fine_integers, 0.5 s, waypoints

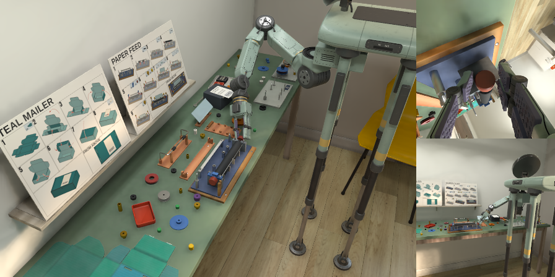R 436 332 849, -35 71 -61, -87 0 50, 37. Base. Camera 16 1574 1826, 34 -72 -61, -91 -42 0
43572,33164,84867,-16670,20817,12756,3741,0,0,0

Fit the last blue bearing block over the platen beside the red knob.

44583,30807,87930,-16685,20747,12688,3741,1,20,4
